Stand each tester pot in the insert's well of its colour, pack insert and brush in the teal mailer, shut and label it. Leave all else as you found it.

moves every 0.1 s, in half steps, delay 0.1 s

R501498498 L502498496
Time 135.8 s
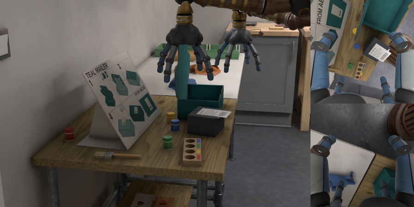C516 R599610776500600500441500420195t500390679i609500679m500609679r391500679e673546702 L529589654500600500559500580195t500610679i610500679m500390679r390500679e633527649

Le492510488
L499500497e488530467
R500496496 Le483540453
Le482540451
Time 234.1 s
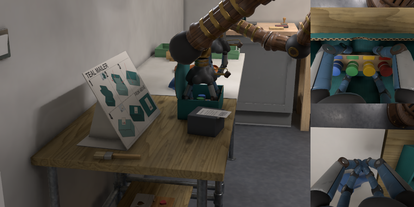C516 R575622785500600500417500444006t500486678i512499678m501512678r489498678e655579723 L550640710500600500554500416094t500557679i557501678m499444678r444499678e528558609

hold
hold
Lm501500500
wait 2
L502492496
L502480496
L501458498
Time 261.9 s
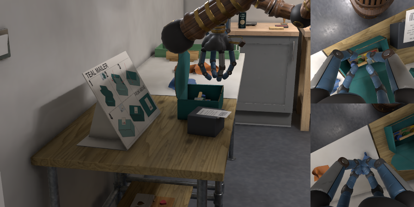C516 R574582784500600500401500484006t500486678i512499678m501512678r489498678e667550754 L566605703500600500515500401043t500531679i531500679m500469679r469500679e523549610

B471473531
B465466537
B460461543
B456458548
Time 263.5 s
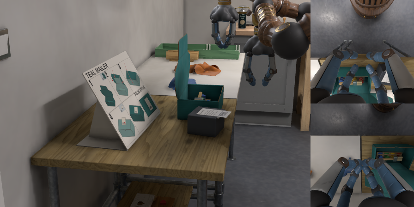C516 R579582757500600500416500446006t500486678i512499678m501512678r489498678e675550767 L604604680500600500554500416043t500531679i531500679m500469679r469500679e603549577

hold
hold
hold
hold
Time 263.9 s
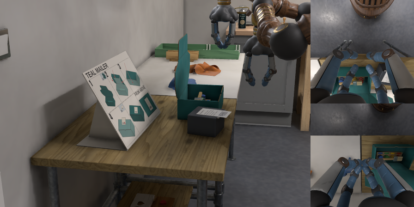C516 R579582757500600500416500446006t500486678i512499678m501512678r489498678e675550767 L604604680500600500554500416043t500531679i531500679m500469679r469500679e603549577

hold
hold
hold
hold
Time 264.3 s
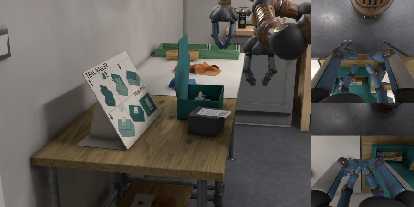C516 R579582757500600500416500446006t500486678i512499678m501512678r489498678e676550767 L604605680500600500554500416043t500531679i531500679m500469679r469500679e603549577

R503502497 L503502497
R503512497e496514498 L503514499e498514504
R501526498e494528499 L501528498e498528504
R501538498e494536499 L501538498e499540502
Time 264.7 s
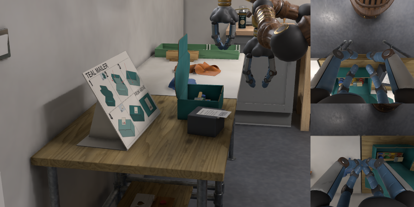C516 R579584757500600500416500446006t500486678i512499678m501512678r489498678e676551767 L604607680500600500554500416043t500531679i531500679m500469679r469500679e603551577

R501546498e496540498 L501544498e502544501
R502548496e497544497 L502548496e504544502
R503540497e497540497 L502544496e501542503
R503536497e496538498 L503538497e499538502
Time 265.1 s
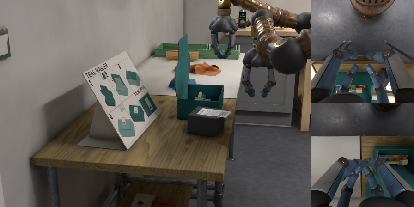C516 R579595757500600500416500446006t500486678i512499678m501512678r489498678e676561767 L604617680500600500554500416043t500531679i531500679m500469679r469500679e603560577

R502538496e496538500 L503538499e499538502
R502538496e494538499 L501538498e499540502
R501538498e494538499 L501538498e501542503
R501538498e496538498 L501538498e501540503
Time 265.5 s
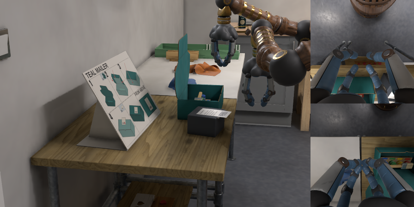C516 R579604757500600500416500446006t500486678i512499678m501512678r489498678e676570767 L604626680500600500554500416043t500531679i531500679m500469679r469500679e603569577

R503536497e496538498 L503538497e499538502
R503534497e496538500 L503536497e499538502
R501538498e496538500 L501538498e499540502
R501540498e494538499 L501540498e499540502
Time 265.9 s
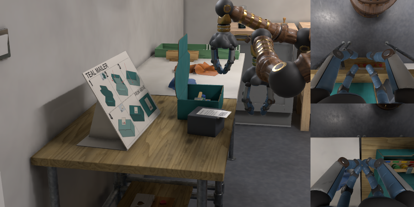C516 R579613757500600500416500446006t500486678i512499678m501512678r489498678e676579767 L604635680500600500554500416043t500531679i531500679m500469679r469500679e603578577

R502540496e496540498 L501540498e499540502
R502532496e494536499 L501534498e498538504
R501522498e493530501 L501524498e497532503
R503508499e493516501 Le497518503
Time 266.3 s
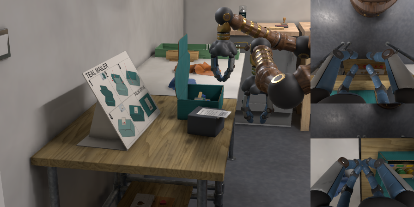C516 R579621757500600500416500446006t500486678i512499678m501512678r489498678e676587767 L604644680500600500554500416043t500531679i531500679m500469679r469500679e603587577

hold
hold
hold
hold
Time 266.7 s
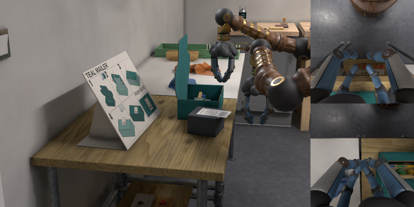C516 R579622757500600500416500446006t500486678i512499678m501512678r489498678e675590767 L604644680500600500554500416043t500531679i531500679m500469679r469500679e603589577

hold
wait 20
R490474502497482507500e502466525 L474462484510518507500t500499500i498500500m500502500r502500500
R479448508492462514500t500499499i500501499m501500499r500499499e509432550 L445426470522536514500t500496500i495500500m500505500r505500500
R476436511488456517500t500492500i509501500m501509500r491499500e512420553 L429414463526542516500
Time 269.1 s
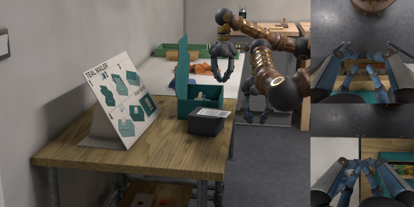C516 R578620758498600499419498441006t500486678i512499678m501512678r489498678e676587769 L602642680498600503549503413043t500531679i531500679m500469679r469500679e601588575

R476440509488456519500t500487501i515501501m501516501r484499501e512422549 L426422466526542516500t500498500i499500500m500501500r501500499
R473442512488456519500i515501501m501516501r485500501e510420543 L419428470526540516500t500497499i495500498m500505498r506500498
R470442513488456517500m500510501e501436529 L414432472526540516500t500498500i498500500m500501500r501500500
R468442513488456517500i504500501e486456512 L411434470526542516500t500498499i496500498m500504498r504500498
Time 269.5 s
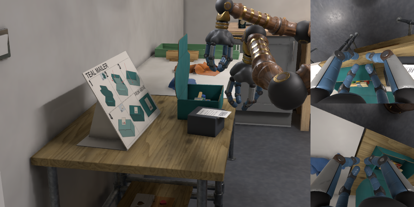C516 R571608760488599489444484419029t500475679i524500678m502524678r477498678e679570780 L585624673490596524518526405035t500527678i527500679m500473679r474500678e598580555

R467446510488456519500r499501500e481472503 L409436469526542516500t500495497i492500496m500508496r508500496
R466448509488456519500m499499500 L409436469526540516500t500500501i501500501m500500501r499500501
R463450510488456517500t500501500i499500500r501501500 L411438470526540516500
R459450509490458518500 L411438470527540518500m500495503
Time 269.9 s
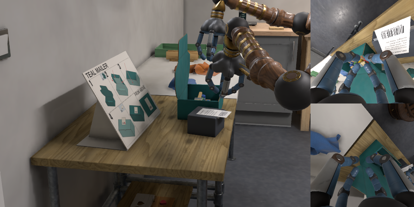C516 R564596762482595474477471407035t500473679i528500679m501528679r473499679e676562782 L564609668490589545484544412025t500523677i521500676m500479676r480500676e599576540

R459454509490458518500 L410438472527542518500i502500501
R459462509490458518500i499500500m499499500r501501500 L408436471528542516500
R457468508490458518500 L408438471528540516500r499500500e489480506
R456484505490458518500 L412446473525540517500
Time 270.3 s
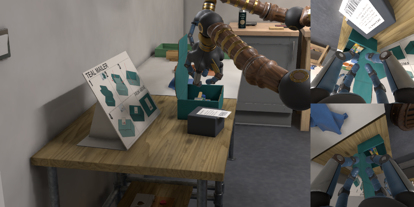C516 R554586764481590460513462408033t500474679i527500679m501527679r474499679e666555779 L544595663498577564452555432032t500526679i526500679m500474679r475500679e599574534

R460500502490458518500 L414456478525540517500
R462516501491462516500 L423490491524536515500
R465524500494466515500 L434522502522532514500
R475522498495474511500 L454530506517524512500
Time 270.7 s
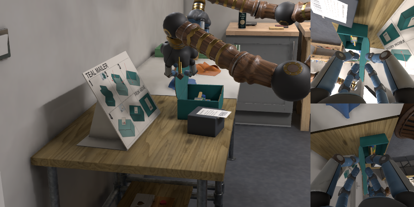C516 R545586765486584447546458421032t500474679i526500679m500526679r474500679e653548771 L525587659512564576429559461032t500526679i526500679m500474679r474500679e595569542

R491510496499488506500 L481514503508512508500
hold
hold
hold
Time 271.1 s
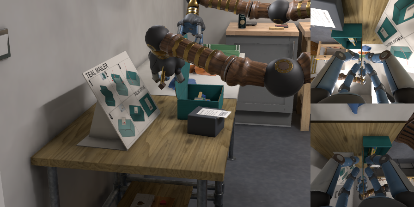C516 R541589765488582443557459429032t500474679i526500679m500526679r474500679e647546767 L518590660518558579422557475032t500526679i526500679m500474679r474500679e593569549

hold
hold
R501502498 L500502500
L500502500
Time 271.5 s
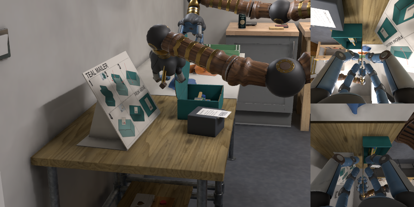C516 R541589765488582444557459428032t500474679i526500679m500526679r474500679e647546767 L519591660517559579422557474032t500526679i526500679m500474679r474500679e594569549

hold
hold
R502508490501500498500t500501500i499500500 L505506509501500498500t500498500i499500500m500502500r501500500
R499522482499500497500t500505500i495500500m500496500r504500500 L508514521t500494500i495500500m500506500r505500500e494496524
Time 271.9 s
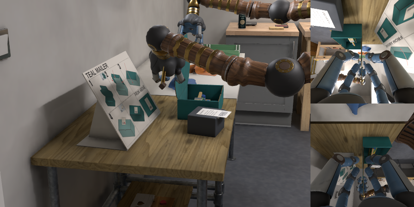C516 R541589766488582444557459428032t500474679i526500679m500526679r474500679e647546767 L518591661517559579422557474032t500526679i526500679m500474679r474500679e593569549

R498532475 L510522533
R499534471t500505500i494500500m500496500r505500500 L509524534t500494500i494500500m500506500r506500500
R500530474t500505500i494500500m500495500r505500500 L511522529498500499500t500494500i494500500m500506500r506500500
R500520480t500505500i494500500m500495500r505500500e492504492 L507514518t500494500i494500500m500506500r506500500
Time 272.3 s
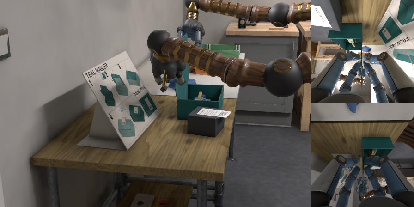C516 R540596761489582444556458429024t500479679i522500679m500523679r478500679e646550765 L520596667518559579423558475021t500520679i521500679m500479679r479500679e593570554

Rt500505500i494500499m500495500r505500500e491496492 L505506509t500494499i494500499m500506499r506500499
R502500496t500505500i494500499m500495500r505500500 Lt500494499i494500499m500507499r506500499
Rt500505500i494500499m500495500r505500500 Lt500494500i494500500m500506500r506500500
R504498495500504500500t500505500i495500500m500495500r505500500 L503500497500496500500t500500499i499500500m500501500r505500500
